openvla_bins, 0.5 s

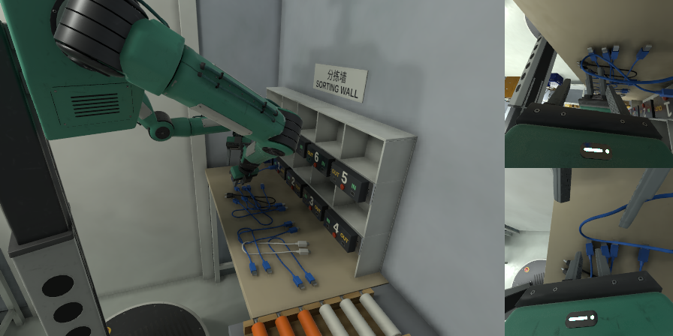R -60 65 1192, -28 53 80, 88 -20 44, 26. L -68 -21 1217, -8 95 -31, 100 5 -8, 70. Base. Camera 605, 1 -91 -42

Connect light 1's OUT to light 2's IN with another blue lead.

124 138 140 128 126 127 60 128 128 128 128 128 128 162 128 128 128
